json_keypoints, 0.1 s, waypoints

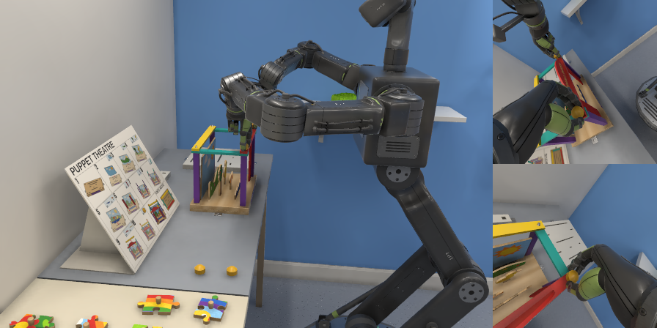R 441 -260 1027, 1 0 -100, 50 -87 0, 18, tips 15 30 124, 24 63 125, 6 64 124, -10 43 56, -22 42 51. L 442 11 1027, -1 0 -100, 2 100 0, 19, tips 15 -30 124, 24 -64 125, 6 -64 125, -10 -43 56, -22 -42 51. Base. Camera 302 1310 1413, 10 -94 -32, -99 -11 2
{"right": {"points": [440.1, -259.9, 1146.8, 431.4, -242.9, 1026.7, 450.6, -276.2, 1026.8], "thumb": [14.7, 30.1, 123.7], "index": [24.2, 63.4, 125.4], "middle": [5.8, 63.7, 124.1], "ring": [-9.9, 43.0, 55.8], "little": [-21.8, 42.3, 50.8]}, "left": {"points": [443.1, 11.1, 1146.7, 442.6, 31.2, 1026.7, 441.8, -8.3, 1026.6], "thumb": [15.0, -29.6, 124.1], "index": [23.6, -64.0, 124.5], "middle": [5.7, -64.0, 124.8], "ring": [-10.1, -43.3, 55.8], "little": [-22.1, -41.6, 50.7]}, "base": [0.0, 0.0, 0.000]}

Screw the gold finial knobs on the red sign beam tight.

{"right": {"points": [441.7, -259.3, 1146.8, 443.0, -247.9, 1026.8, 440.7, -271.5, 1026.8], "thumb": [17.8, 44.8, 119.6], "index": [22.4, 53.5, 122.4], "middle": [5.5, 58.9, 122.3], "ring": [-10.1, 43.2, 55.6], "little": [-21.4, 42.3, 50.7]}, "left": {"points": [442.7, 11.2, 1146.5, 449.9, 21.2, 1026.5, 435.3, 1.6, 1026.5], "thumb": [14.1, -39.0, 121.8], "index": [23.2, -60.8, 123.6], "middle": [5.7, -58.8, 122.8], "ring": [-10.2, -43.6, 55.6], "little": [-21.1, -40.8, 52.2]}, "base": [0.0, -0.3, 0.000]}
